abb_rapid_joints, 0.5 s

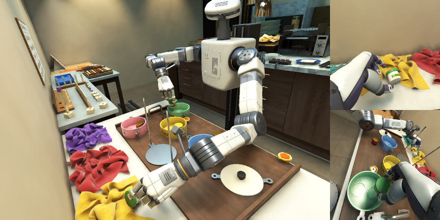R joints 86 30 -83 112 93 -56 6, 421 50 113, -14 6 -99, 22 97 3, 29, tips 15 16 124, 15 76 125, 6 44 64, -10 42 57, -21 41 52. L joints 41 37 2 59 62 -49 -2, 736 494 58, 47 -43 -77, -87 -36 -33, 34, tips 15 -13 124, 15 -80 125, 6 -44 74, -10 -40 66, -21 -39 59. Torso joints 590. Base. Camera 768 867 488, -31 -85 -43, -92 38 -10
T_ROB_R: MoveAbsJ [85.6,30.3,-83.4,112.2,93.1,-56.3,5.9], vmax, fine, tool0;
T_ROB_R: g_MoveTo 29.3;
T_ROB_R: Set_thumb [14.8,15.9,124.1];
T_ROB_R: Set_index [15.2,75.9,125.5];
T_ROB_R: Set_middle [6.1,44.4,64.3];
T_ROB_R: Set_ring [-10.3,42.4,57.2];
T_ROB_R: Set_little [-21.3,41.0,52.0];
T_ROB_L: MoveAbsJ [40.9,37.4,2.4,58.6,62.4,-49.0,-1.9], vmax, fine, tool0;
T_ROB_L: g_MoveTo 33.8;
T_ROB_L: Set_thumb [14.5,-13.2,124.0];
T_ROB_L: Set_index [14.6,-80.5,125.2];
T_ROB_L: Set_middle [6.1,-43.6,74.1];
T_ROB_L: Set_ring [-10.0,-40.0,65.9];
T_ROB_L: Set_little [-21.0,-39.3,59.5];
Set_torso [590.4];
Set_base [0.0,0.0,0.0];

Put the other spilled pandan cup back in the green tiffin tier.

T_ROB_R: MoveAbsJ [86.5,29.6,-84.6,114.4,89.4,-57.4,-0.8], vmax, fine, tool0;
T_ROB_R: g_MoveTo 14.4;
T_ROB_R: Set_thumb [15.9,22.9,123.5];
T_ROB_R: Set_index [16.1,68.9,124.7];
T_ROB_R: Set_middle [6.1,44.6,65.0];
T_ROB_R: Set_ring [-10.6,42.7,57.1];
T_ROB_R: Set_little [-20.8,40.9,52.0];
T_ROB_L: MoveAbsJ [40.7,37.3,2.4,59.0,62.1,-48.8,-1.4], vmax, fine, tool0;
T_ROB_L: g_MoveTo 33.6;
T_ROB_L: Set_thumb [14.7,-13.0,124.1];
T_ROB_L: Set_index [14.6,-80.8,125.2];
T_ROB_L: Set_middle [6.1,-43.8,73.3];
T_ROB_L: Set_ring [-10.1,-39.9,65.8];
T_ROB_L: Set_little [-21.5,-39.3,59.0];
Set_base [0.0,-0.1,0.0];
